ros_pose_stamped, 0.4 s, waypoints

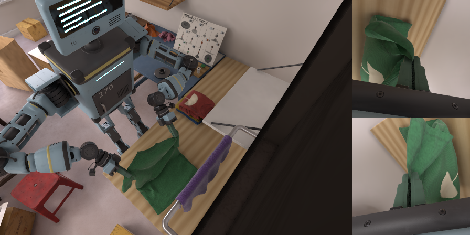R 460 -274 976, 68 21 -70, -72 33 -61, 3. L 496 24 976, 68 -19 -71, 72 6 69, 2. Base. Camera 853 -355 1854, -39 43 -81, 78 63 -4
right_pose: {position: {x: 0.4597, y: -0.2741, z: 0.9760}, orientation: {x: -0.564, y: 0.729, z: -0.135, w: 0.363}}
right_gripper: {position: 0.0029}
left_pose: {position: {x: 0.4962, y: 0.0243, z: 0.9756}, orientation: {x: 0.659, y: 0.647, z: 0.194, w: 0.331}}
left_gripper: {position: 0.0022}
base: {forward: 0.0000, left: 0.0000, turn_left: 0.000}

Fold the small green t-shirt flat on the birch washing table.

right_pose: {position: {x: 0.4167, y: -0.2674, z: 0.9319}, orientation: {x: -0.577, y: 0.737, z: -0.107, w: 0.335}}
right_gripper: {position: 0.0052}
left_pose: {position: {x: 0.4540, y: 0.0326, z: 0.9314}, orientation: {x: 0.673, y: 0.653, z: 0.161, w: 0.309}}
left_gripper: {position: 0.0000}
base: {forward: 0.0001, left: 0.0002, turn_left: 0.000}
